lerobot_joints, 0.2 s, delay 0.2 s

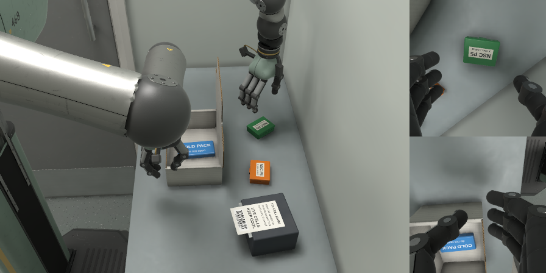R joints 77 12 -112 108 -70 -19 0, 362 -15 141, 0 0 -100, -100 -9 0, 23, tips 0 -22 145, 23 19 146, 0 19 146, -23 19 146. L joints 87 26 -126 65 -54 15 -3, 614 265 135, -3 -3 -100, 73 68 -4, 88, tips 0 54 145, 23 -52 147, 0 -52 147, -23 -52 147. Torso joints 901. Base. Camera 508 -710 932, -5 71 -70, 100 5 -2
{"right_j1.pos": 77.5, "right_j2.pos": 11.7, "right_j3.pos": -112.0, "right_j4.pos": 107.6, "right_j5.pos": -69.8, "right_j6.pos": -19.4, "right_j7.pos": -0.1, "right_grip.pos": 18, "right_thumb_x.pos": 0.0, "right_thumb_y.pos": -21.5, "right_thumb_z.pos": 144.6, "right_index_x.pos": 23.0, "right_index_y.pos": 19.2, "right_index_z.pos": 146.2, "right_middle_x.pos": 0.0, "right_middle_y.pos": 19.2, "right_middle_z.pos": 146.2, "right_ring_x.pos": -23.0, "right_ring_y.pos": 19.2, "right_ring_z.pos": 146.2, "left_j1.pos": 87.0, "left_j2.pos": 26.1, "left_j3.pos": -126.3, "left_j4.pos": 64.5, "left_j5.pos": -54.0, "left_j6.pos": 14.6, "left_j7.pos": -3.3, "left_grip.pos": 69, "left_thumb_x.pos": 0.0, "left_thumb_y.pos": 53.5, "left_thumb_z.pos": 145.0, "left_index_x.pos": 23.0, "left_index_y.pos": -52.3, "left_index_z.pos": 146.7, "left_middle_x.pos": 0.0, "left_middle_y.pos": -51.8, "left_middle_z.pos": 147.0, "left_ring_x.pos": -23.0, "left_ring_y.pos": -51.7, "left_ring_z.pos": 146.9, "t1.pos": 901.0, "forward.pos": 0.0, "left.pos": 0.0, "turn_left.pos": 0.0}

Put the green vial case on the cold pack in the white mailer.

{"right_j1.pos": 77.5, "right_j2.pos": 11.7, "right_j3.pos": -111.9, "right_j4.pos": 107.6, "right_j5.pos": -69.8, "right_j6.pos": -19.4, "right_j7.pos": -0.1, "right_grip.pos": 19, "right_thumb_x.pos": 0.0, "right_thumb_y.pos": -21.4, "right_thumb_z.pos": 144.7, "right_index_x.pos": 23.0, "right_index_y.pos": 19.6, "right_index_z.pos": 146.3, "right_middle_x.pos": 0.0, "right_middle_y.pos": 19.6, "right_middle_z.pos": 146.3, "right_ring_x.pos": -23.0, "right_ring_y.pos": 19.6, "right_ring_z.pos": 146.3, "left_j1.pos": 79.8, "left_j2.pos": 22.4, "left_j3.pos": -123.8, "left_j4.pos": 55.1, "left_j5.pos": -53.4, "left_j6.pos": 12.6, "left_j7.pos": -9.7, "left_grip.pos": 70, "left_thumb_x.pos": 0.0, "left_thumb_y.pos": 53.8, "left_thumb_z.pos": 144.9, "left_index_x.pos": 23.0, "left_index_y.pos": -52.6, "left_index_z.pos": 146.5, "left_middle_x.pos": 0.0, "left_middle_y.pos": -51.3, "left_middle_z.pos": 146.9, "left_ring_x.pos": -23.0, "left_ring_y.pos": -52.1, "left_ring_z.pos": 146.9, "t1.pos": 900.9, "forward.pos": 0.0, "left.pos": 0.0, "turn_left.pos": 0.0}
